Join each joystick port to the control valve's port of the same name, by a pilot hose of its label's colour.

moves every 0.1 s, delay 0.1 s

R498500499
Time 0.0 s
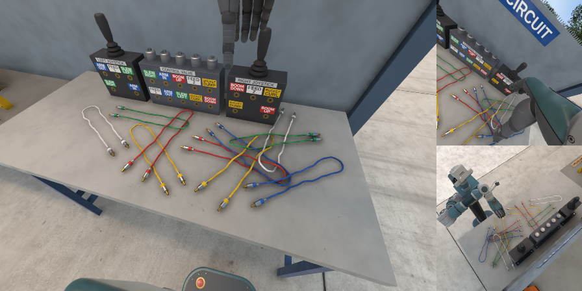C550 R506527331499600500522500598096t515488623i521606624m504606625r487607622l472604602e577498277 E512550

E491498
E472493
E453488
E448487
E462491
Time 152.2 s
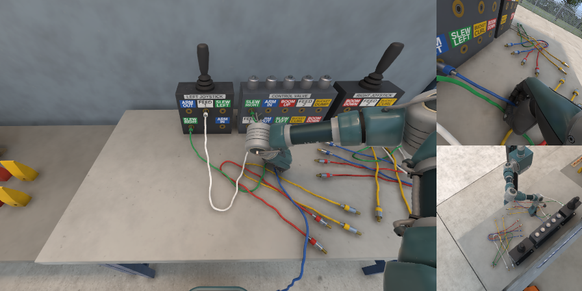C547 R550628349495597525600505501000t518539605i520548606m506544569r490540561l479540555e589542300 E500547

R500481490m500500497l500500498
R500476485m500500497r500501497l500501498
R499482488t502515491m500500497l500501498
Rm500500497
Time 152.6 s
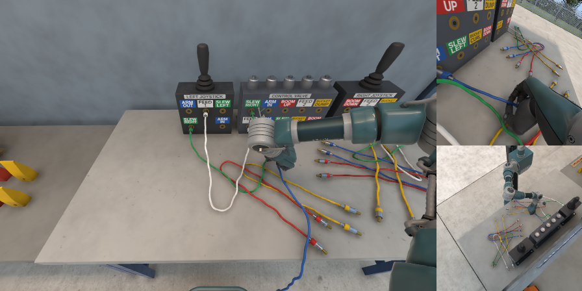C547 R550620345494597525600505501000t518539605i520548606m506544566r490540558l479541553e591538298 E500547

R499499499m500501498r499501499l500501498
hold
Rm500501499r499501499
Rr500501499
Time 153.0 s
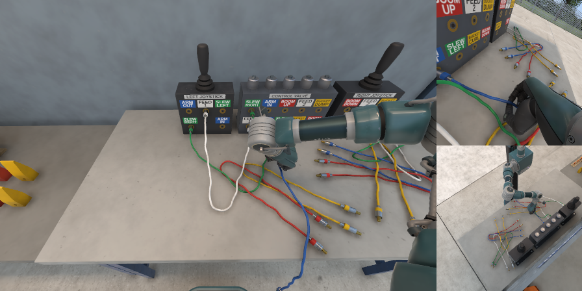C547 R550620344494597525600505501000t518539605i520548607m506545563r490541557l478542551e592538297 E500547

Rr500502499
hold
hold
hold
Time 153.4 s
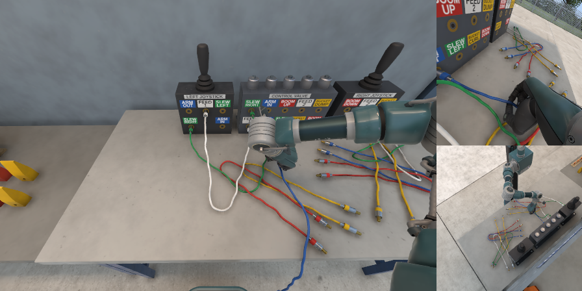C547 R550620344494597525600505501000t518539605i520548607m506545562r490543556l478542551e592538297 E500547

hold
hold
hold
hold
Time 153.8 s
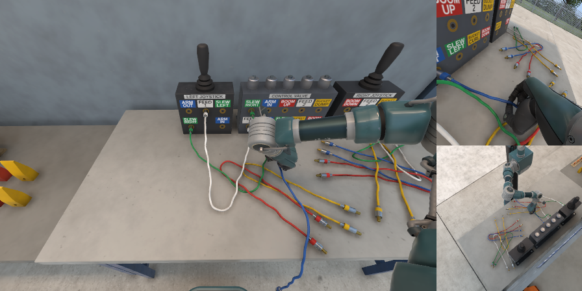C547 R550620344494597525600505501000t518539605i520548607m506545562r490543556l478542551e592538297 E500547

hold
hold
hold
hold
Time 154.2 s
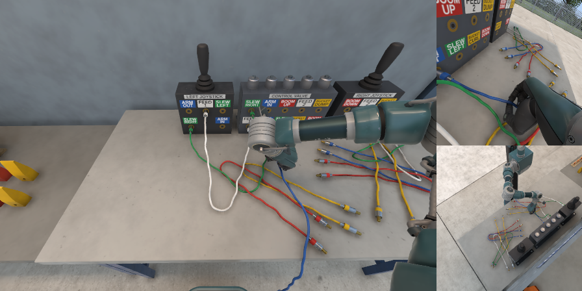C547 R550620344494597525600505501000t518539605i520548607m506545562r490543556l478542551e592538297 E500547

hold
hold
hold
hold
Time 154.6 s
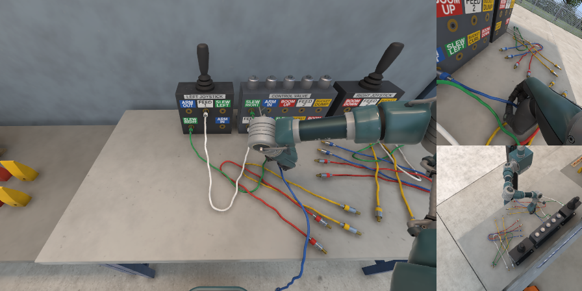C547 R550620344494597525600505501000t518539605i520548607m506545562r490543556l478542551e592538297 E500547

hold
hold
hold
hold
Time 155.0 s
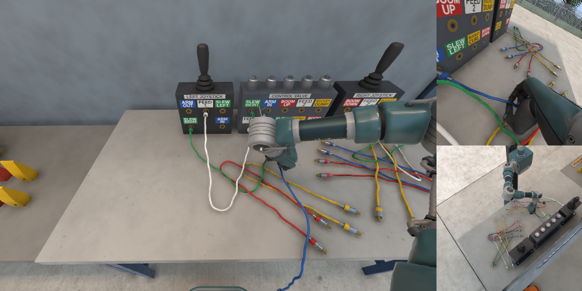C547 R550620344494597525600505501000t518539605i520548607m506545562r490543556l478542551e592538297 E500547

hold
hold
hold
hold
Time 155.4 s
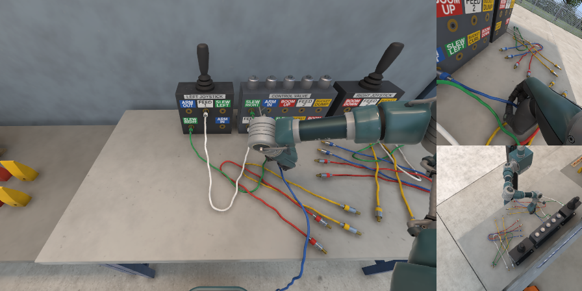C547 R550620344494597525600505501000t518539605i520548607m506545562r490543556l478542551e592538297 E500547

hold
hold
hold
hold
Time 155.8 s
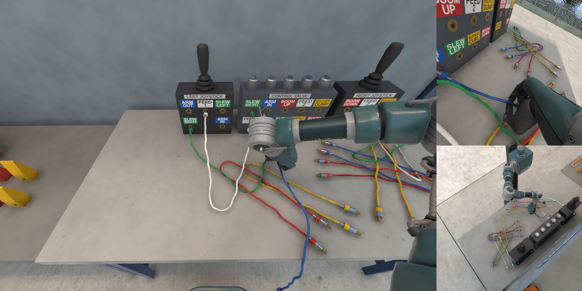C547 R550620344494597525600505501000t518539605i520548607m506545562r490543556l478542551e592538297 E500547

hold
hold
hold
hold
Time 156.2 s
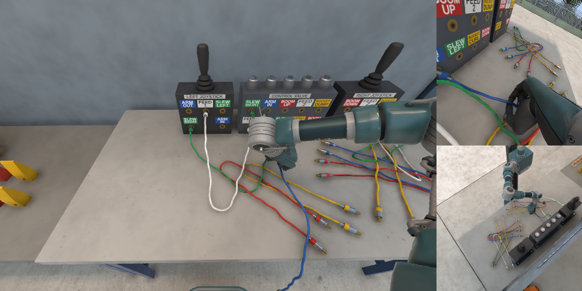C547 R550620344494597525600505501000t518539605i520548607m506545562r490543556l478542551e592538297 E500547

hold
hold
hold
hold
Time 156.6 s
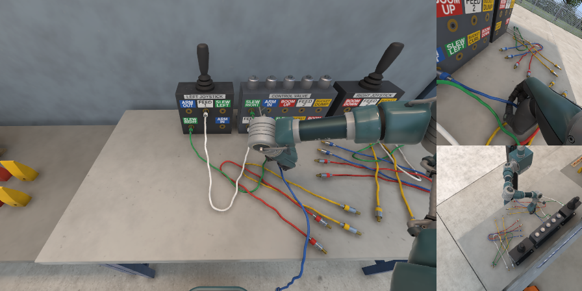C547 R550620344494597525600505501000t518539605i520548607m506545562r490543556l478542551e592538297 E500547

hold
hold
hold
hold
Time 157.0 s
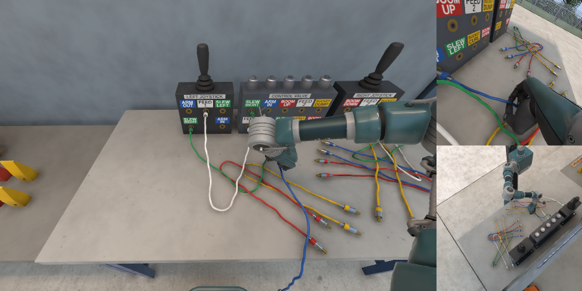C547 R550620344494597525600505501000t518539605i520548607m506545562r490543556l478542551e592538297 E500547

R499496497
R498491495
R498485492
R498480489
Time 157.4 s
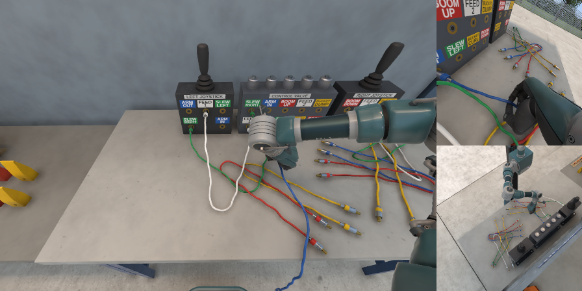C547 R550618343495597525600505501000t518539606i520548607m506545562r490543556l478542551e592537296 E500547

R497474483
R496470478499501501500
R492468471
R489469464498503502500e504484489
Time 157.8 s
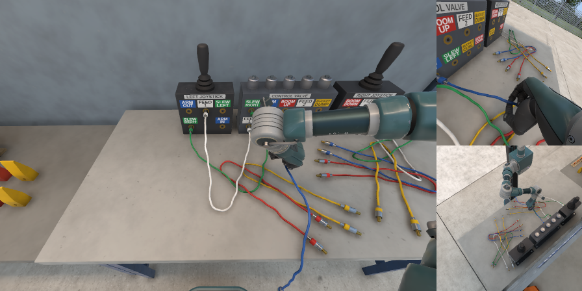C547 R549607336494597525600507500000t517539606i520548607m506545562r490543556l478542551e595532293 E500547

R485472460497506503500e501484492
R481476459496510504500e495479495
R478479458496512505500e488477498
R475482458497513505500t502515491e488478500
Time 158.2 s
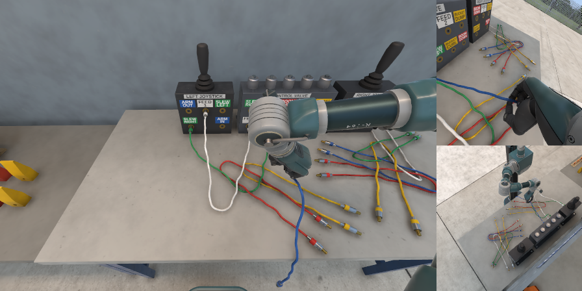C547 R542596320491597522599511490000t517540606i520548607m506545562r490543556l478542551e595525289 E500547

R471484458499513505500
R468486459500512505500i503486490
R464487459500510505500t502516490i503486489
R461489464501509505500
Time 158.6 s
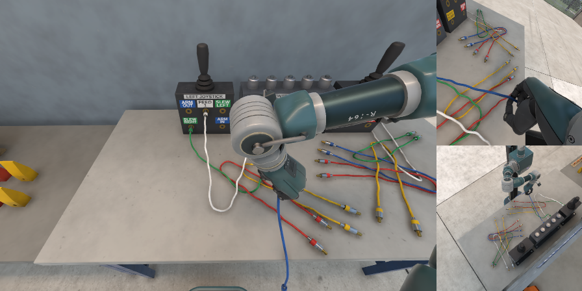C547 R530590303488597522594518473000t517540606i520548607m506545562r490543556l478542551e588517291 E500547

R459491469501509505500e466482511
R458492471502509505500e462481509
R457493471502508505500e460483508
R457493471502507505500i503486489e459487508
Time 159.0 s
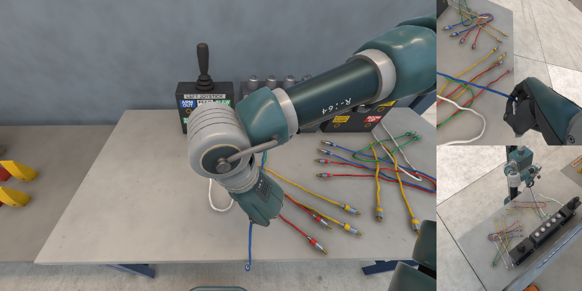C547 R514586291484595527589526462000t517540606i520548607m506545562r490543556l478542551e573509296 E500547

R459494474502507505500e462494510
R463496479502506505500
R473499485501504504500
R482499490501503502500
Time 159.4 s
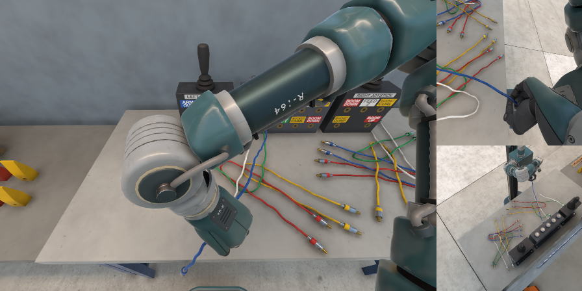C547 R498585282481593531583532455000t517540606i520548607m506545562r490543556l478542551e556505300 E500547

R491499494
hold
hold
hold
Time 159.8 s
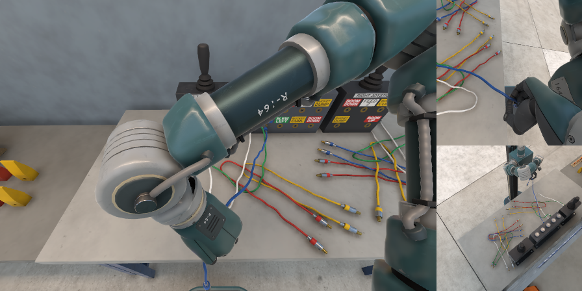C547 R495585280480593532582533453000t517540606i520548607m506545562r490543556l478542551e551504300 E500547

hold
hold
hold
hold
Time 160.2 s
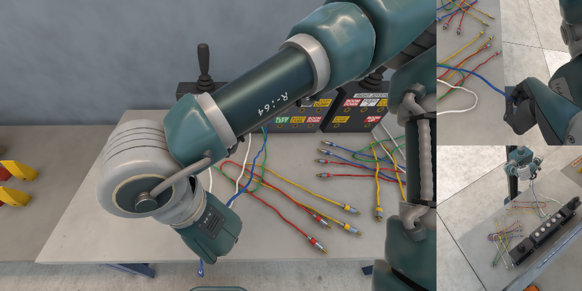C547 R495585280480593531582534453000t517540606i520548607m506545562r490543556l478542551e552504300 E500547

hold
hold
hold
hold
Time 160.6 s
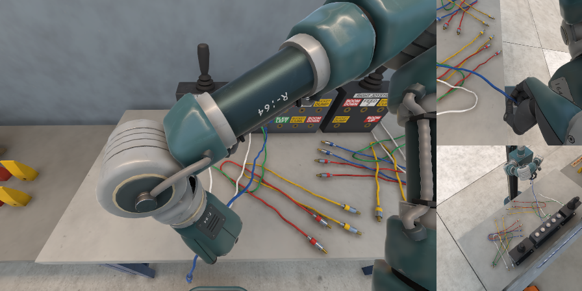C547 R495585280480593531582534453000t517540606i520548607m506545562r490543556l478542551e552504300 E500547

hold
hold
hold
hold
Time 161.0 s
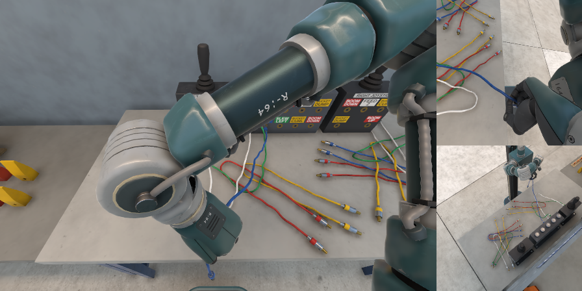C547 R495585280480593531582534453000t517540606i520548607m506545562r490543556l478542551e552504300 E500547

hold
hold
hold
R495499499
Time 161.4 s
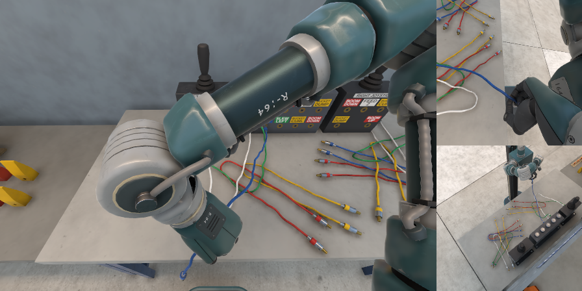C547 R495585280480593531582534453000t517540606i520548607m506545562r490543556l478542551e552504300 E500547

R491499498501501501500
R485498497501501502500
R480498497501502502500
R473498496502503502500
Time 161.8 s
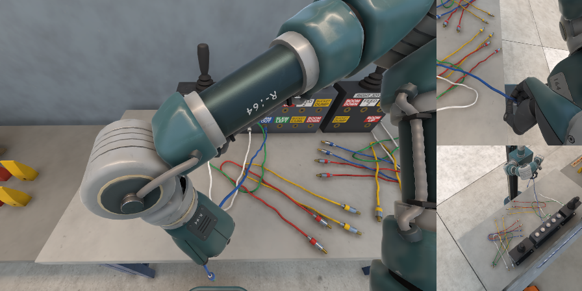C547 R491584280479592532581535453000t517540606i520548607m506545562r490543556l478542551e549503300 E500547

R466497496502504503500
R460496496502504503500
R456497497502505502500e464506502
R454498498502505502500e462513505
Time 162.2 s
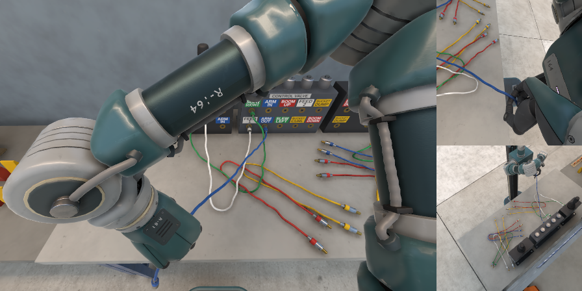C547 R477583279477590536577539449000t517540606i520548607m506545562r490543556l478542551e537503300 E500547

R453498500501506502500
R454497503501506501500
R455498507501506501500
R457498514501506501500
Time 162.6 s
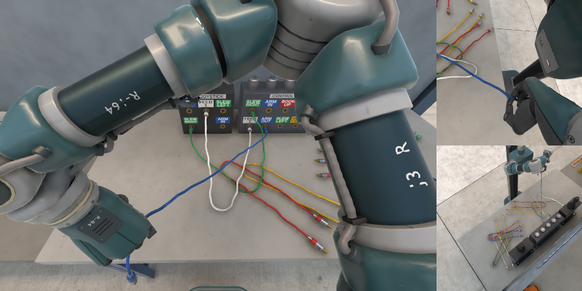C547 R458582281479590539571541443000t517540606i520548607m506545562r490543556l478542551e521506300 E500547

R459499520501506501500e473518501
R464501527500506501500e478525506
R471503534500507500500e482525507
R478506539501507500500e486528509
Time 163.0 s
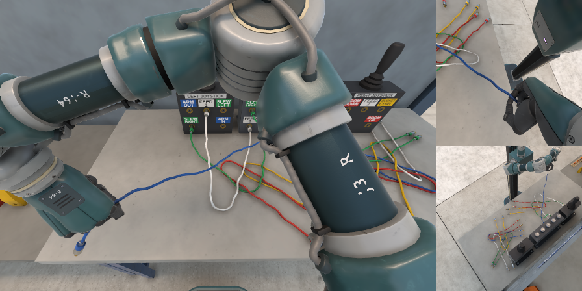C547 R443582291482590541566542437000t517540606i520548607m506545562r490543556l478542551e510513300 E500547

R483509539501507500500e489527508
R489514539500507500500e492526507
R495519537500508500500e495529509
R501527531499507499500e498537512
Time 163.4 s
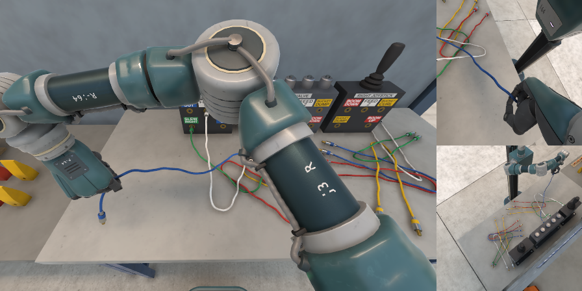C547 R436587308487590542559541430000t517540606i520548607m506545562r490543556l478542551e505524303 E500547

R506534525498507498500e500540512
R510538520497507497500e502537510
R513539517496506497500e505538509
R517537515496506497500e508533508
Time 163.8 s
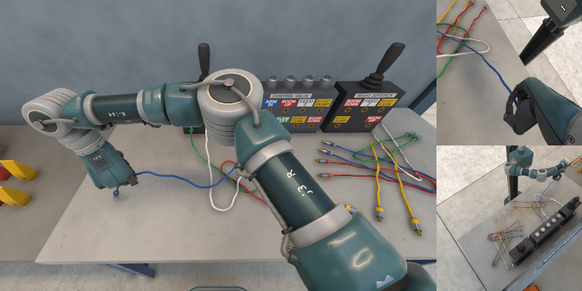C547 R439602318494592539552536423000t517540606i520548607m506545562r490543556l478542551e504540307 E500547

R520536514495507497500e511535508
R523534513494507496500e512535506
R523533511493507496500
R521528510493506496500
